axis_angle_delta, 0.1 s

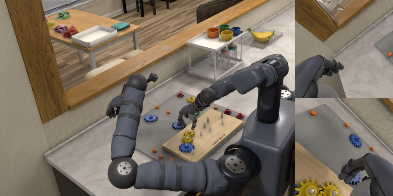R 482 -192 78, 0 -2 -100, 100 -5 0, 34, tips 15 22 124, 24 71 125, 7 71 125, -10 40 64, -22 39 57. L 540 159 320, 0 0 -100, -99 13 0, 96, tips 15 12 123, 21 -106 124, 4 -106 125, -13 -107 122, -28 -104 102. Base. Camera -274 998 1109, 55 -66 -52, -80 -59 -10

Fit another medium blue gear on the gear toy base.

right position: 3.3 -0.5 1.1; rotation: -0.01 -0.04 -1.00 1.2; gripper: 3.4; thumb: 0.0 0.0 0.0; index: 0.0 0.0 0.0; middle: 0.0 0.0 0.0; ring: 0.0 0.0 0.2; little: 0.0 0.0 0.2
left position: 0.0 0.0 0.0
base: 0.0 0.0 0.0
